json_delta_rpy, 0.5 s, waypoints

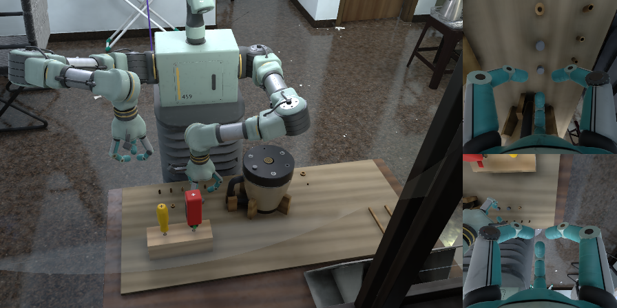R 404 -220 276, 0 0 -100, -49 -87 0, 21, tips 0 -19 132, 16 9 132, -16 9 132. L 365 -28 66, 0 0 -100, -86 -52 0, 42, tips 0 29 133, 25 -14 132, -25 -15 132. Base. Camera 1312 -103 1046, -75 14 -65, 16 99 3

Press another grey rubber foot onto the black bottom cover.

{"right": {"position": {"x": 0.3, "y": 2.0, "z": 0.0}, "rotation": {"roll": 0.2, "pitch": 0.1, "yaw": 0.0}, "thumb": {"thumb_x": 0.0, "thumb_y": -0.2, "thumb_z": 0.1}, "index": {"index_x": 0.1, "index_y": 0.0, "index_z": -0.1}, "middle": {"middle_x": -0.1, "middle_y": 0.0, "middle_z": -0.1}}, "left": {"position": {"x": 0.3, "y": 2.0, "z": -10.0}, "rotation": {"roll": -0.2, "pitch": -0.2, "yaw": -0.1}, "grip": 0.30, "thumb": {"thumb_x": 0.0, "thumb_y": -0.1, "thumb_z": 0.0}, "index": {"index_x": 0.3, "index_y": -0.5, "index_z": -0.1}, "middle": {"middle_x": -0.2, "middle_y": -0.2, "middle_z": 0.1}}, "base": {"forward": 0.0, "left": -0.1, "turn_left": 0.0}}
